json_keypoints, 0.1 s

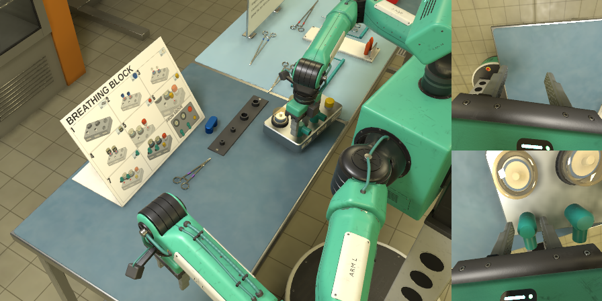R 380 -3 75, 1 0 -100, -2 -100 0, 44. L 274 624 182, -1 -1 -100, 100 -8 -1, 62. Base. Camera -156 938 1158, 44 -50 -75, -75 -66 0
{"right": {"points": [379.5, -2.8, 194.7, 381.1, 29.2, 74.7, 379.7, -34.3, 74.6]}, "left": {"points": [275.4, 624.9, 301.7, 315.4, 620.8, 181.4, 233.3, 627.4, 182.0]}, "base": [0.0, 0.0, 0.000]}

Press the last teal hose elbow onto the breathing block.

{"right": {"points": [379.9, -3.4, 221.6, 381.4, 28.7, 101.7, 380.1, -34.9, 101.5]}, "left": {"points": [275.3, 625.0, 301.5, 315.3, 621.0, 181.2, 233.2, 627.5, 181.8]}, "base": [0.0, -0.1, 0.000]}
